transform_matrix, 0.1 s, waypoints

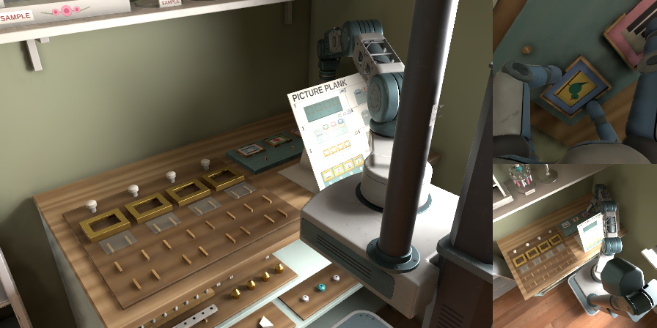R 625 -382 37, 0 0 -100, 100 0 0, 56, tips 0 -37 157, 112 0 148, 0 38 157, -113 0 147. Base. Camera -375 694 645, 72 -51 -48, -59 -80 -4
matrix: -0.001 1.000 -0.004 0.625 1.000 0.001 0.003 -0.382 0.003 -0.004 -1.000 0.037; gripper: 0.056; thumb: 0.000 -0.037 0.157; index: 0.112 0.000 0.148; middle: 0.000 0.038 0.157; ring: -0.113 0.000 0.147
base: 0.000 0.000 0.000

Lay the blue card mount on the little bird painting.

matrix: 0.007 1.000 -0.005 0.624 1.000 -0.007 -0.002 -0.382 -0.002 -0.005 -1.000 0.037; gripper: 0.058; thumb: 0.000 -0.038 0.157; middle: 0.000 0.039 0.157; ring: -0.112 0.000 0.148
base: 0.000 0.000 0.001
